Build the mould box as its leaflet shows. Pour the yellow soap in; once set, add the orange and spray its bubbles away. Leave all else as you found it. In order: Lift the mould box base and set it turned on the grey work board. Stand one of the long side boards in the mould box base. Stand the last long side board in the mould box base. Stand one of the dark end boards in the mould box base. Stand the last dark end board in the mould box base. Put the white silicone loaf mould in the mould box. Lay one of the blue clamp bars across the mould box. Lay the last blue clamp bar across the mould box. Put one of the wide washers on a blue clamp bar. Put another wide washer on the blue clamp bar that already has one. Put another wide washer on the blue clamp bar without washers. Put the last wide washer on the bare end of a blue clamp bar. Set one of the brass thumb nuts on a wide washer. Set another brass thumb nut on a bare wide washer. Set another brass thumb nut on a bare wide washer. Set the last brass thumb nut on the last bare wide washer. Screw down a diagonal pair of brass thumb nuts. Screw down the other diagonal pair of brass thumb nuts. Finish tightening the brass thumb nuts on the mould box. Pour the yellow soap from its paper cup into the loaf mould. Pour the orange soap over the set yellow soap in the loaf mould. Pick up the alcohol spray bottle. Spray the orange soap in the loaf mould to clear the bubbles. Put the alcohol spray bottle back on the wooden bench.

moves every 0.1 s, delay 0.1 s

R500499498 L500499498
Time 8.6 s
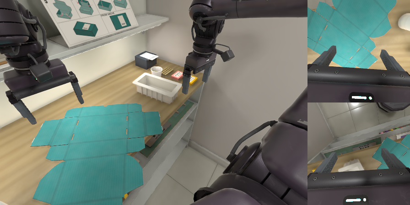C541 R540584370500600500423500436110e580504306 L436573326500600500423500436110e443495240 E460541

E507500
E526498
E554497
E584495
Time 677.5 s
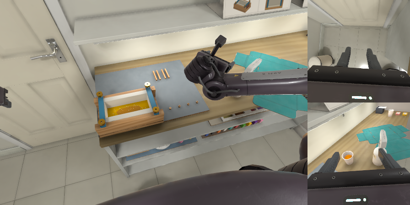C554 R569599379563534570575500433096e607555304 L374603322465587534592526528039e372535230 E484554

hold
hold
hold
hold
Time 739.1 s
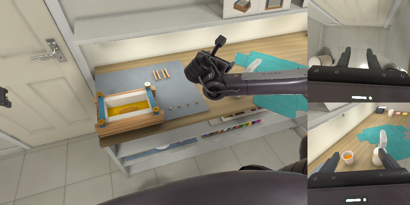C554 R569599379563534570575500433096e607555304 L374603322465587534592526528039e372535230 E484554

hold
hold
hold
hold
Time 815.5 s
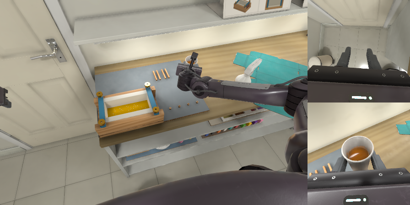C554 R547630406527535590596500471053e599576307 L374603322465587534592526528039e372535230 E484554

R463488479500496500500
R462489478501496500500
R462489478501496500500
R462490479500495500500
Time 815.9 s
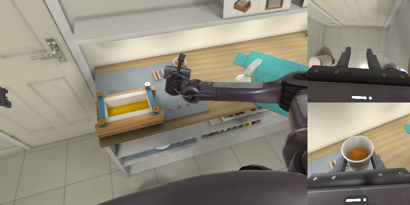C554 R530625397522535591597500477053e594574311 L374603322465587534592526528039e372535230 E484554

R462491479500495500500
R463492478500496500500
R462492478500496500500
R462492478500496500500
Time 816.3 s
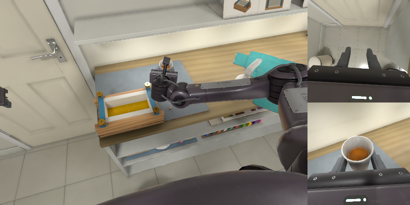C554 R513621388515535593599499484053e587572316 L374603322465587534592526528039e373535230 E484554

R462493477500495500500
R463494478500495501500
R463494478500495501500
R463495478500495500500
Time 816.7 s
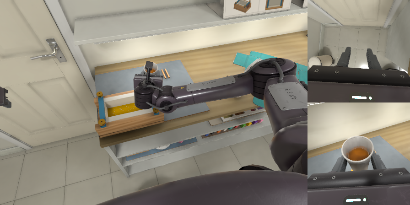C554 R496619379508535593600500491053e577572321 L374603322465587534592526528039e373535230 E484554

R463496477500495500500
R463496477500495500500
R463497477500495500500
R463498477499495500500
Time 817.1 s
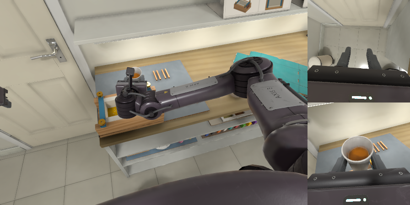C554 R479617369501535594600499499053e564573323 L374603322465587534592526528039e373535230 E484554

R464499477499495501500
R468500478500495501500
R476500483500496500500
R484499488500497500500
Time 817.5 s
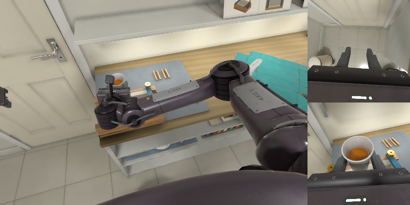C554 R463617360494536593600500506053e552576323 L374603322465587534592526528039e373535230 E484554

R493500493
R500499498
hold
hold
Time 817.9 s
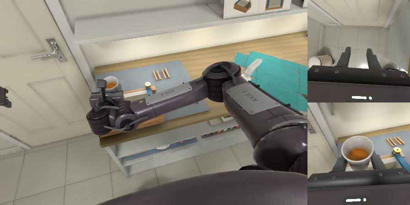C554 R458617357492536593600500509053e549577323 L374603322465587534592526528039e373535230 E484554

hold
hold
R502499499
hold
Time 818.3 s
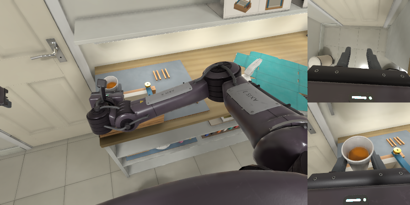C554 R458617357492536593600500509053e549576323 L374603322465587534592526528039e373535230 E484554

hold
R502500499
hold
hold
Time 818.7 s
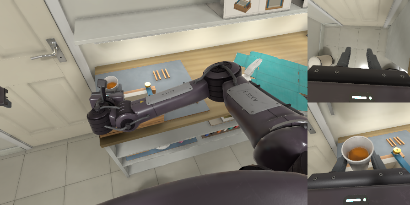C554 R458617357492536593600500509053e549576323 L374603322465587534592526528039e373535230 E484554

R500500500501503506500
R499502500502506513500
R497504500502507517500
R497505500502508518500
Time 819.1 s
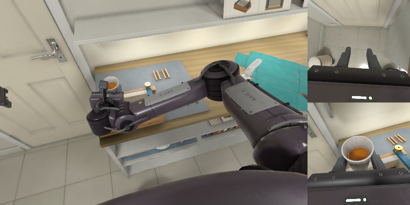C554 R458618357493534594599509504053e546575323 L374603322465587534592526528039e373535230 E484554

R498504499501508519500
R499504499501507519500
R500504499500507518500
R500503500500507517500
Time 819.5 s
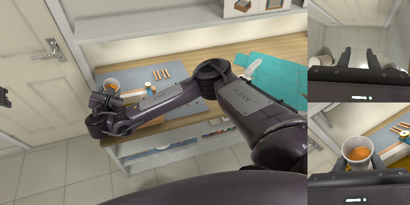C554 R456620357495530595593537494053e541574323 L374603322465587534592526529039e373535230 E484554

R500504499499506516500
R500504499499505515500
R500504499499505514500
R501503499499505514500
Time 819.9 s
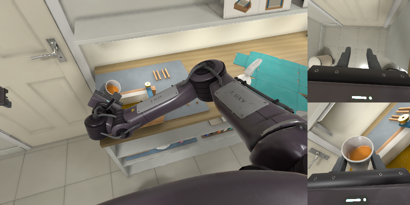C554 R456622357496530595580558485053e539575322 L374603322465587534592526528039e373535230 E484554

R502502499499504513500e495504497
R502501499499503511500
R501500499499502510500
R502501499499502510500
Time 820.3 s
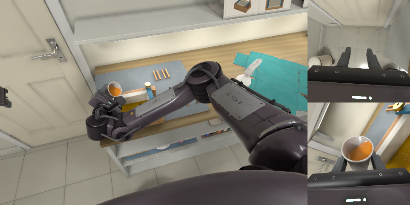C554 R456624357496531595566572479053e537576322 L374603322465587534592526528039e373535230 E484554

R502501499499503509500
R502500499498503509500
R502500498498502509500
R502500498499502509500
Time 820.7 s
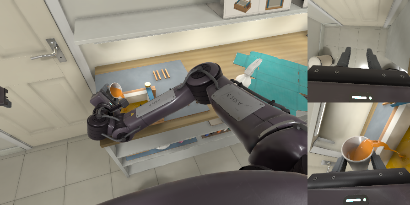C554 R456625357496533594554580475053e537577321 L374603322465587534592526528039e373534230 E484554

R502500499499502509500
R502500499498502510500
R503500499498501509500
R503499499499501509500
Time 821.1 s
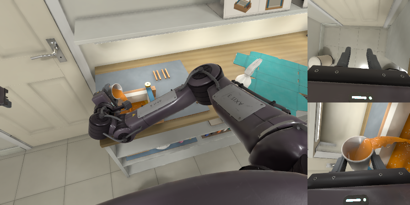C554 R456625357494534594541587471053e539578321 L374603322465587534592526528039e373534230 E484554

R503499498499502509500
R502499498498502509500
R502499499498501509500
R503499499498501510500
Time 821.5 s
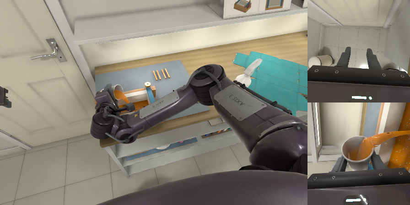C554 R456625357491536593528590468053e540578321 L374603322465587534592526528039e373535230 E484554

R504499498498501510500
R503499498498501509500
R503499499498501509500
R503498499498500510500
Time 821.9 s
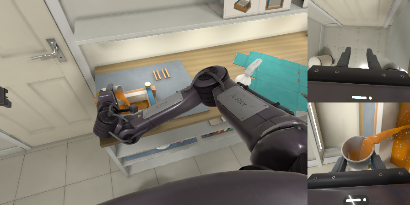C554 R457625357487537592514592465053e543579321 L374603322465587534592526528039e373535230 E484554

R503497498498500509500
R503497498498501509500
R504498498498501509500
R503498498498500510500
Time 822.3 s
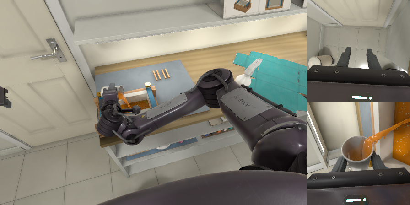C554 R458625357483538591500592461053e546581321 L374603322465587534592526528039e373535230 E484554

R504497498498500511500
R504497498498500511500
R504497498498499511500e515518491
R505497498498499511500e518520490
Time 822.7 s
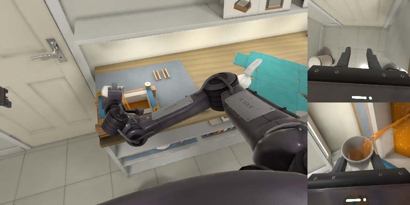C554 R459624356477538589486590458053e551584320 L374603322465587534592526528039e373535230 E484554

R505497498497499512500e519517490
R504496498497499512500e519516490
R504496498498499512500
R505497497498498513500
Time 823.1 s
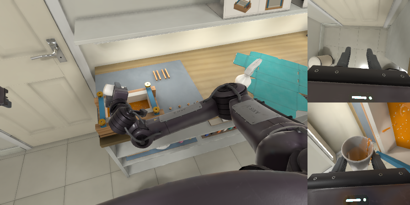C554 R460623356469537587471584454053e559591316 L374603323465587534592526528039e373535230 E484554

R505497497497498513500
R505498498497498511500
R503498498499499507500
R502498498500500504500
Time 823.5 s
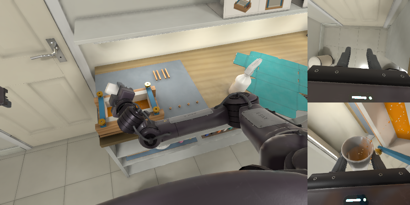C554 R462622356460534585457575450053e568596312 L374603323465587534592526528039e373535231 E484554

hold
hold
hold
hold
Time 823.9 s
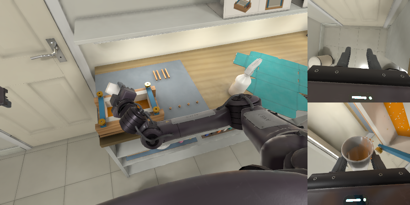C554 R462621355459533585455574450053e569596311 L374603323465587534592526528039e373535230 E484554

hold
hold
hold
hold
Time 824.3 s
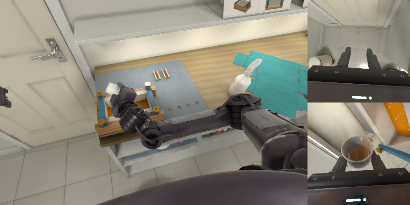C554 R462621355459533585455574450053e568596311 L374603323465587534592526528039e373535231 E484554

hold
hold
hold
hold
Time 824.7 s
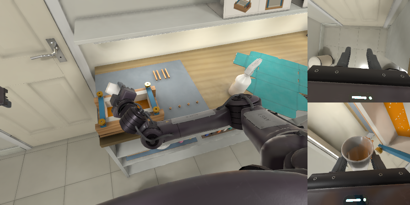C554 R462621355459533585455574450053e569596311 L374603323465587534592526528039e373535230 E484554

hold
hold
hold
hold
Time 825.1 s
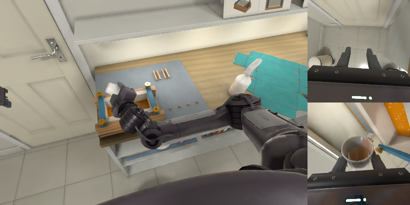C554 R462621355459533585455574450053e569596311 L374603323465587534592526528039e373535230 E484554

hold
hold
hold
hold
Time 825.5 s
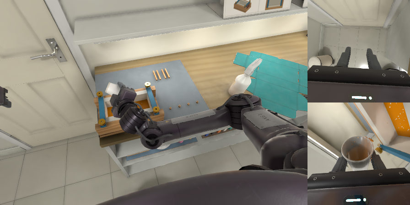C554 R462621355459533585455574450053e569596311 L374603323465587534592526528039e373535230 E484554

hold
hold
hold
hold
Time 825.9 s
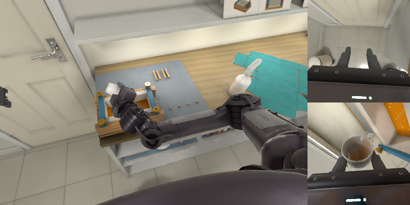C554 R462621355459533585455574450053e569596311 L374603323465587534592526528039e373535230 E484554

hold
R499501500501501494500
R498502500503501487500
R495502501505502481500
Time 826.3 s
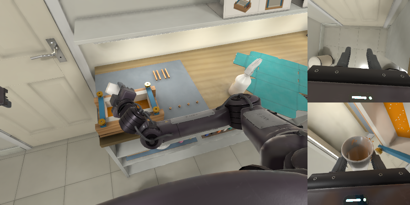C554 R461622356460534585457576450053e567596312 L374603323465587534592526528039e373535231 E484554

R494503501506503476500
R493504500506502473500e460474516
R495505500506501472500
R497503500507500471500
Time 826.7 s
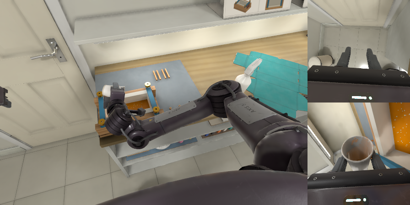C554 R459624356475538589485590458053e552587319 L374603323465587534592526528039e373535230 E484554

R497502500507499471500
R497500500506497472500
R497499499506496472500
R498498499505495472500
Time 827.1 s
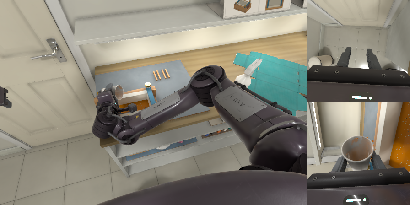C554 R457625357490535593527591468053e540578321 L374603322465587534592526528039e373535230 E484554

R499496499505494472500
R501494500504493472500
R501493500503492472500
R502491499502491472500
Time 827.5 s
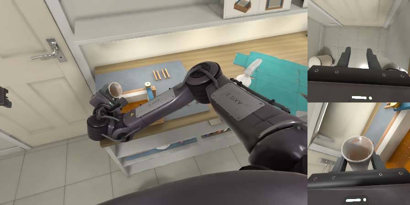C554 R456624357496531595566572479053e537576322 L374603322465587534592526528039e373535231 E484554

R503491498502490473500
R504491499501489473500
R505492498500489473500
R506492498499489475500
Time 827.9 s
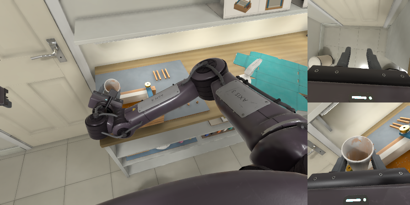C554 R456620357495530595593537493053e541574323 L374603322465587534592526528039e373535231 E484554

R506492498498490478500
R505494499498493483500
R504496499499496489500
R503498499499498495500
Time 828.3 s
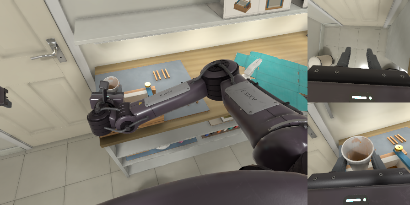C554 R458618357492535593600504506053e547576323 L374603322465587534592526528039e373535230 E484554

hold
R501499499
hold
hold
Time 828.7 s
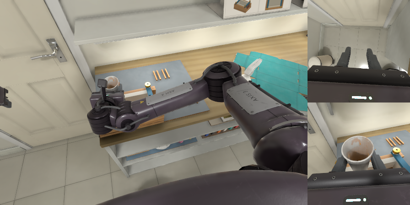C554 R458617357492536593600500508053e549576323 L374603322465587534592526528039e373535230 E484554

hold
hold
hold
hold
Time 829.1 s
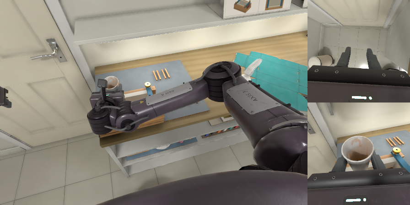C554 R458617357492536593600500508053e549576323 L374603322465587534592526528039e373535230 E484554

hold
hold
hold
hold
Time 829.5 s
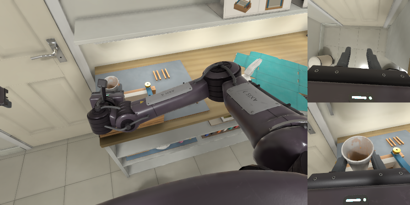C554 R458617357492536593600500508053e549576323 L374603322465587534592526528039e373535230 E484554

hold
hold
hold
R510499505500501500500
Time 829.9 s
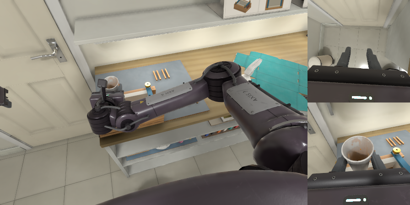C554 R458617357492536593600500508053e548576323 L374603322465587534592526528039e373535230 E484554

R521498511500502500500
R533498518501504500500
R541499522501505500500
R544499523500505500500
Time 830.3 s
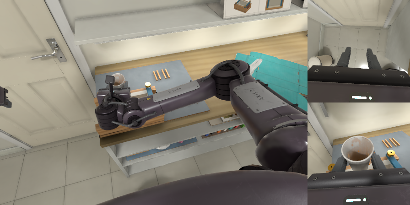C554 R466617362496536593600500505053e555575324 L374603323465587534592526528039e373535231 E484554

R545499523500506500500
R545501523500506500500
R545502523500506500500
R546503522501506500500
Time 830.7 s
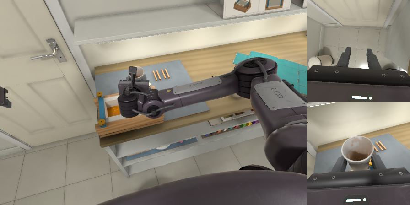C554 R485617372503536593600500496053e570573322 L374603322465587534592526528039e373535230 E484554

R545504522501505500500
R545505523500505500500
R545507523500506500500e523506488
R545508522500506500500e521507488
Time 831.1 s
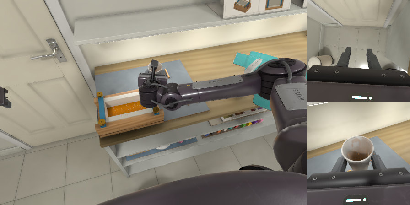C554 R505619383511535593599500488053e584571318 L374603322465587534592526528039e373535230 E484554

R545509522501505500500e519507488
R544510523501505500500e517507487
R543512522500506500500e515507488
R543513522500506500500e512507489
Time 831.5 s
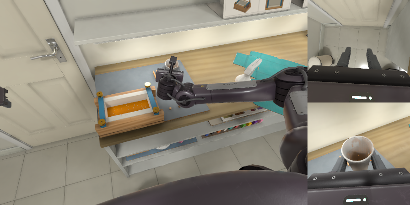C554 R524623393519535592598500480053e593573313 L374603322465587534592526528039e373535230 E484554

R542514523500505500500
R542514523500505500500
R542515522501505500500
R540516522501505500500
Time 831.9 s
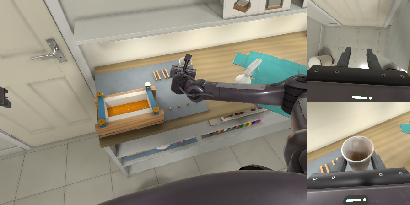C554 R543630404527535590596500472053e598576308 L374603322465587534592526528039e372535230 E484554

R540516522500505500500
R540517522500505500500
R541517521500505500500
R541516521500505500500
